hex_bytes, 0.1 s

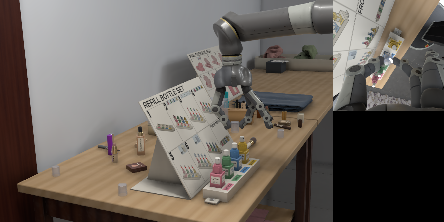R 196 378 1390, 5 100 0, 100 -5 -7, 19, tips 0 -23 175, 30 105 172, 0 19 177, -30 96 176. Base. Camera 543, -1 24 97, 100 3 0

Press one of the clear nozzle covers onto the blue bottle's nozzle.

7737F982D8107FB8C1F84800800800800800800800800800800800800800800800
